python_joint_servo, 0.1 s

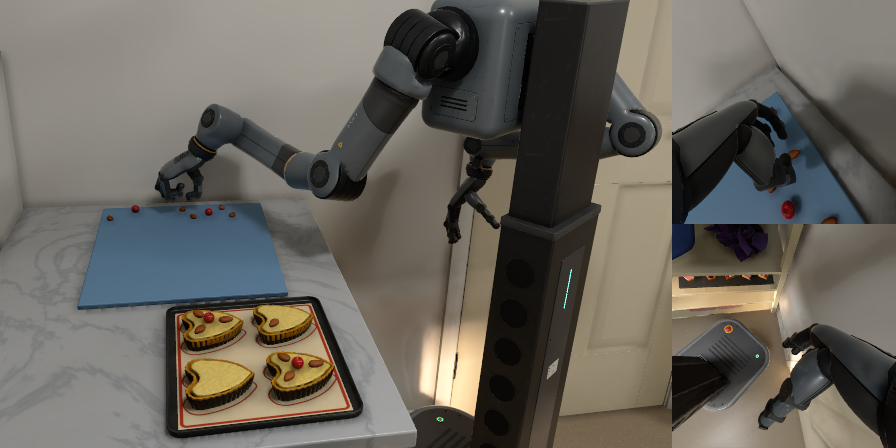R joints -55 11 -25 136 1 -76 1, 152 -183 782, -54 4 -84, 83 20 -52, 96, tips 17 -13 122, 29 106 123, 6 107 125, -18 107 121. L joints 20 14 -7 79 -11 -74 66, 641 329 858, 7 -12 -99, -64 -77 5, 11, tips 17 -27 108, 26 -65 109, 6 -44 75, -13 -40 66. Torso joints 728. Base. Camera -615 1225 1432, 60 -70 -38, -75 -66 4
right.servo_j([-0.958, 0.191, -0.440, 2.365, 0.019, -1.319, 0.018])
right.gripper.move(0.096)
right.move_thumb(0.017, -0.013, 0.122)
right.move_index(0.029, 0.106, 0.123)
right.move_middle(0.006, 0.107, 0.125)
right.move_ring(-0.018, 0.107, 0.121)
left.servo_j([0.347, 0.241, -0.128, 1.376, -0.187, -1.290, 1.147])
left.gripper.move(0.011)
left.move_thumb(0.017, -0.027, 0.108)
left.move_index(0.026, -0.065, 0.109)
left.move_middle(0.006, -0.044, 0.075)
left.move_ring(-0.013, -0.040, 0.066)
torso.move(0.728)
base.move(0.000, 0.000, 0.000)

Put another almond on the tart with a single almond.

left.servo_j([0.346, 0.241, -0.129, 1.368, -0.188, -1.281, 1.150])
left.move_index(0.026, -0.066, 0.109)
